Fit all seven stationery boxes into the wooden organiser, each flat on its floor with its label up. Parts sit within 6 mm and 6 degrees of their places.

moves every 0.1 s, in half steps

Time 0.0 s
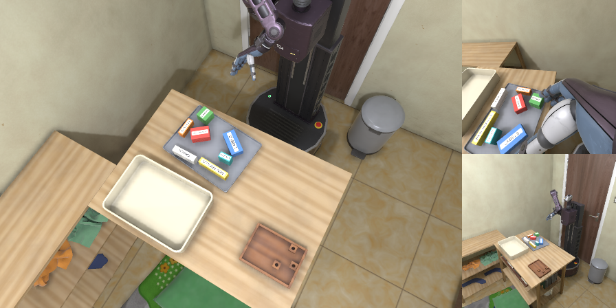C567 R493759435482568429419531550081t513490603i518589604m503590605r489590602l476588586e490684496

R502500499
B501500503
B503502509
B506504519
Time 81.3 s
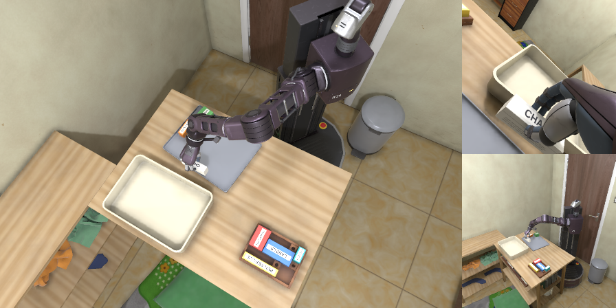C567 R446803362500600501450500413022t513521604i520556605m505556605r492534548l482534544e505724365

R578496400e577474465
R577496398e578480469
R575496400r500501499l500501499e577490470
R575496400e577494473
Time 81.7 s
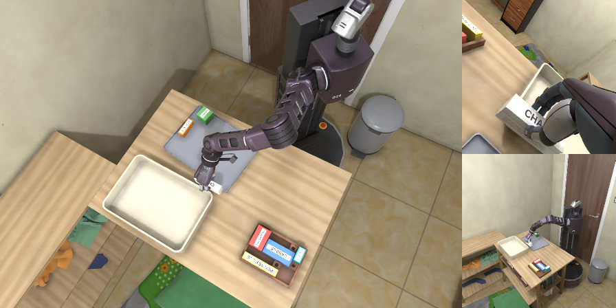C567 R461802342500600501450500413022t513521604i520556605m505556605r492535548l482535543e521720358

R577496401e574498476
R577496401e573500480
R577496401e568504484
R575496400e562506487
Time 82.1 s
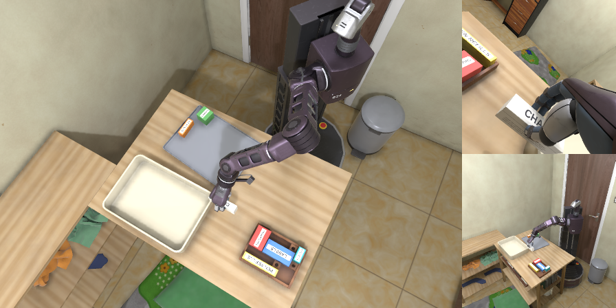C567 R473802325500600501450501413022t513521604i520556605m505556605r492535547l482535543e536719354

R577496401e557510490
R577496401e551512490
R577496401500498500500e545518490
R575496400e541524488
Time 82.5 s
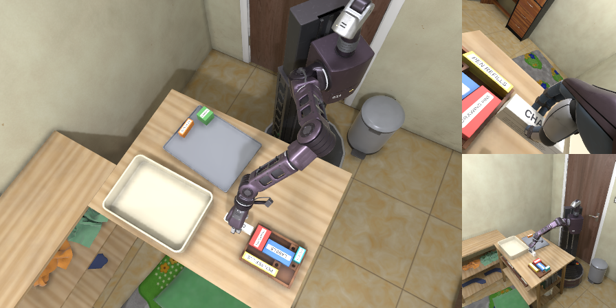C567 R490802303500600501451501413022t513521604i520556605m505556605r492535547l482535543e547721352

R574496401
R574498404497500500500
R570508411
R559522423
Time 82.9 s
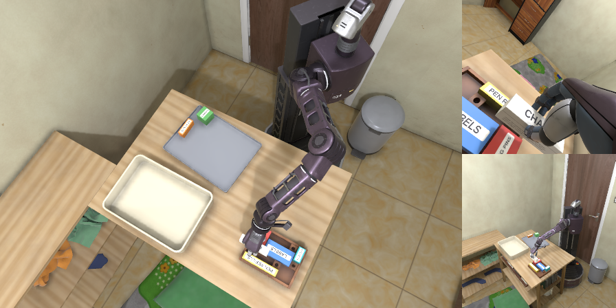C567 R504803284500600501451500413022t513521604i520556605m505556605r492535547l482535543e556730349

R536538451
R519544476
R504532496e493520496
Re493504498
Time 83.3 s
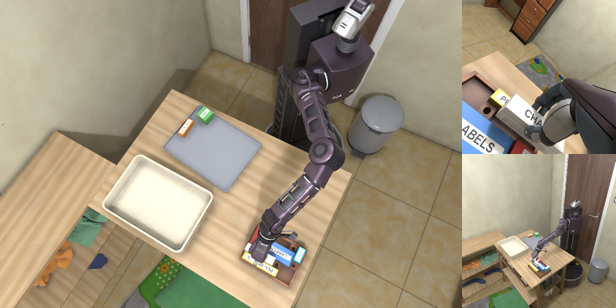C567 R507810279500600500451500413022t513521604i520556605m505556605r492535547l482535543e558740346

hold
hold
hold
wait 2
R501496504
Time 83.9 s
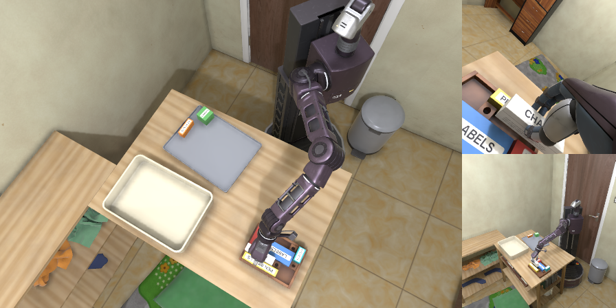C567 R507810279500600500451500413022t513521604i520556605m505556605r492535547l482535543e557739346

R500496506
hold
R501498504
hold
hold
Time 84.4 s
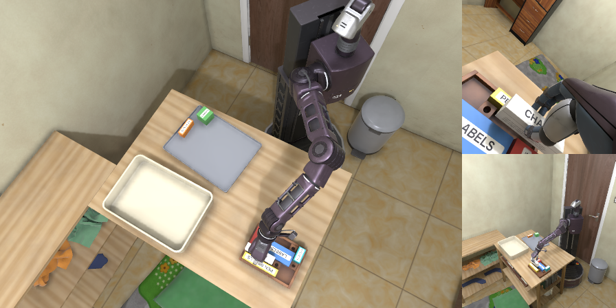C567 R507810279500600500451500413022t513521604i520556605m505556605r492535547l482535543e557739346

R500504500
R499512499501498501500
R499514499
R501512501
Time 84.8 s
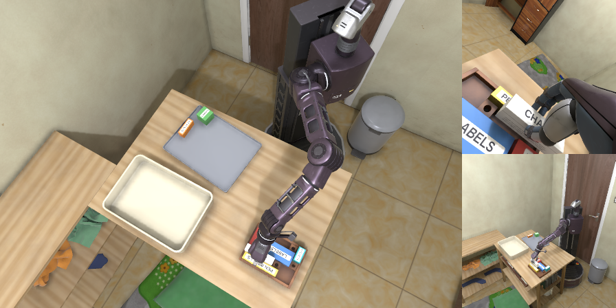C567 R507813279500600501452501412022t513521604i520556605m505556605r492535547l482535543e557741346

R503506506
R504504507
R503502506
R501502504
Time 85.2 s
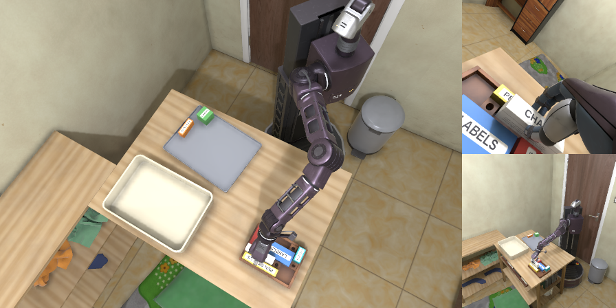C567 R507814279500600501452500412022t513521604i520556605m505556605r492535547l482535543e557741346

R500502503
R499504501
R501508501
R501514501
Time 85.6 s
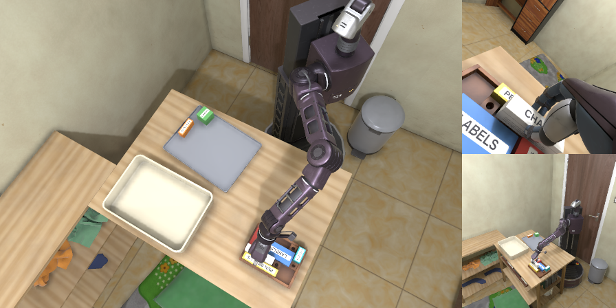C567 R507816279500600501452501412022t513521604i520556605m505556605r492535547l482535543e557742346

R501518501
R500518503
R503512503
R504506501
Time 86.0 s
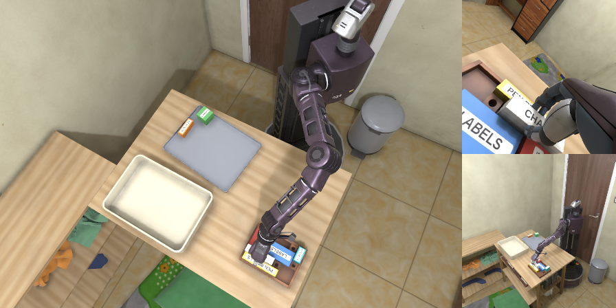C567 R507819279500600501452501412022t513521604i520556605m505556605r492535547l482535543e556745345

R504506501
R503510503t500515496m501493498r499501499
R501514504
R500516503
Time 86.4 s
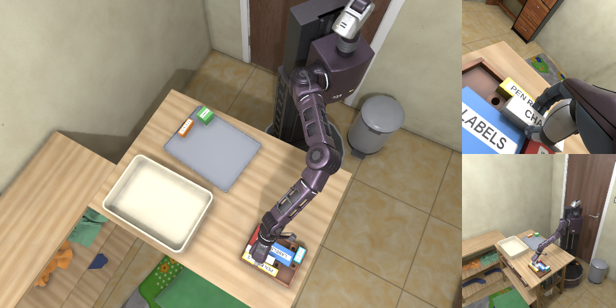C567 R508822279500600501452501412022t512522604i520556605m506556605r491536547l482535543e556746345

hold
hold
hold
Rt500511497i499494498m499494498
Rt500504499i500498499m500498499
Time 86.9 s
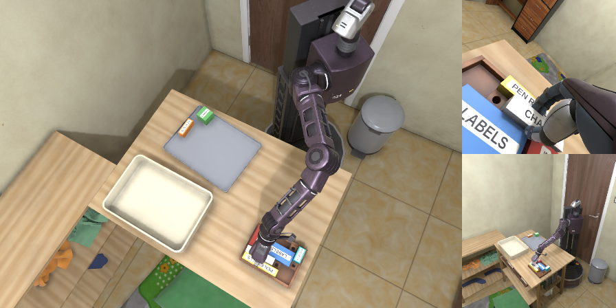C567 R507823279500600501452501412023t512521604i519556605m506556605r491536547l482535543e556747345

Rt500499500i500501500m500501500
Rt500497500i500503500m500503500
Rt500495500i500505500m500505500
Rt500494500i500506500m500506500r500499503l500499503
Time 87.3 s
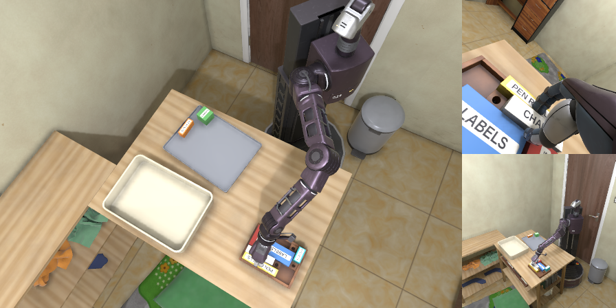C567 R507823279500600501452500412029t512518604i520559605m506559605r491536547l482535543e556747345

Rt500497500
Rr500498505l501498505
Rr500499503l500500503
Rm499500500l500500502
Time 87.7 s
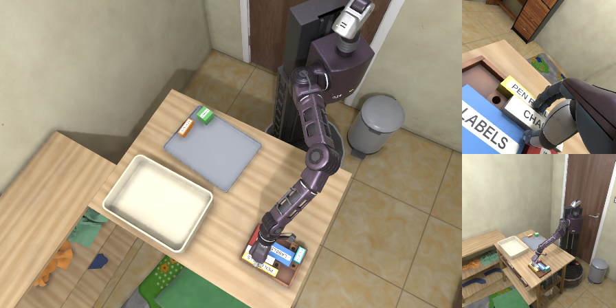C567 R507822279500600501452501412036t512515604i520563605m506564605r491534552l481534548e556747345

Rr500500502l500500501
Rl501500501
R501496501l501500501
R501478501r500500502
R501462504l500500501
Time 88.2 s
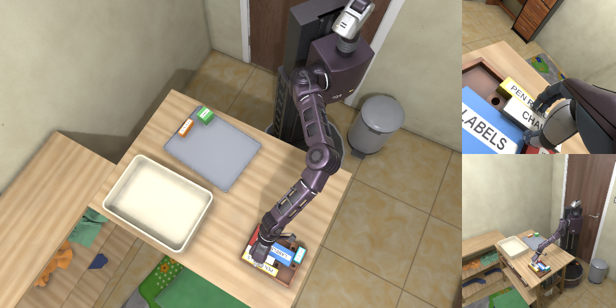C567 R507820279500600501452501412036t512515604i520563605m505564605r491534554l482533549e556747345

R501464504
hold
hold
hold
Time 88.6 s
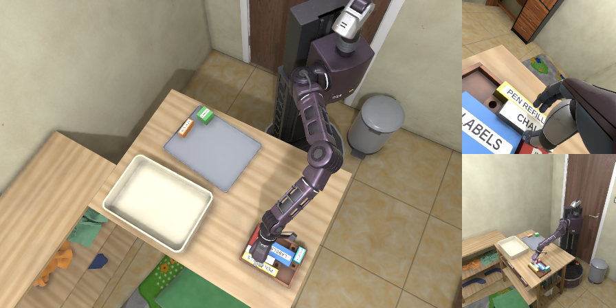C567 R508817279500600501452501412036t512515604i520563605m505564605r491534555l482533550e557744346

hold
Ri500501500m500499500
Rt501494501i499508502m500491496
Rt500485501i496516501m499479482
Rt501479500i496521499m500475466
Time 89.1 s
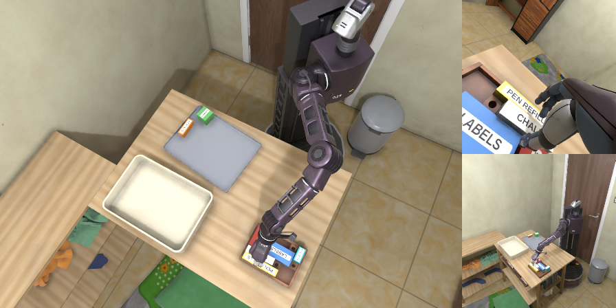C567 R508817279500600501452501412044t512505606i517576607m504547593r491534555l482533550e557744346

Rt500481498i495517497m501484468
Rm501496480
Rm500499492
Ri499501500m500499495
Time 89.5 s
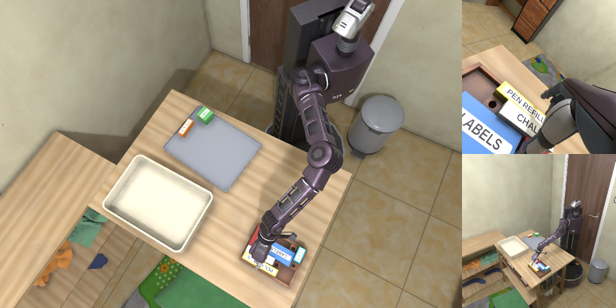C567 R508817279500600501452501412061t512490603i513589604m505537566r491534555l482533550e557744346

Rm500499496
R496496513497504500500t500508501i499492501l501499501
R485494531490510501500t500511497i499485493
R474494553484518504500t500512493i500485489
